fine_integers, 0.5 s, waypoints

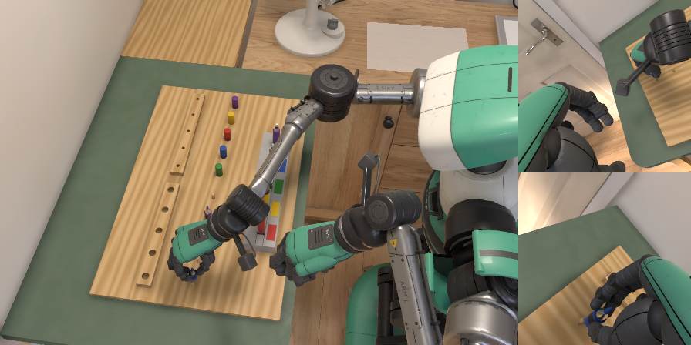R 606 181 65, 8 2 -100, 93 35 9, 11, tips 15 31 124, 24 57 126, 7 57 125, -10 40 66, -21 39 60. L 381 249 279, 0 -1 -100, -99 -15 1, 42, tips 15 -18 124, 23 -75 125, 6 -75 125, -10 -40 66, -21 -39 59. Base. Camera 387 698 1121, 9 -59 -80, -99 -15 0
60585,18122,6464,17532,25372,1041,1108,1495,3117,12440,2432,5730,12569,672,5719,12525,-996,4040,6641,-2115,3882,5976,38089,24890,27931,23705,-20444,52,4182,1513,-1807,12426,2341,-7479,12545,627,-7500,12516,-1026,-4024,6630,-2129,-3948,5911,0,0,0

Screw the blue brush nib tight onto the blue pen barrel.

57619,10229,14224,17525,25362,1074,0,1549,4463,12113,2270,5359,12326,604,4900,12261,-989,4031,6086,-2017,3934,5592,38071,24848,27948,23710,-20447,52,4180,1523,-1729,12388,2339,-7486,12544,624,-7505,12512,-1029,-4029,6644,-2097,-3951,5911,-2,-5,2
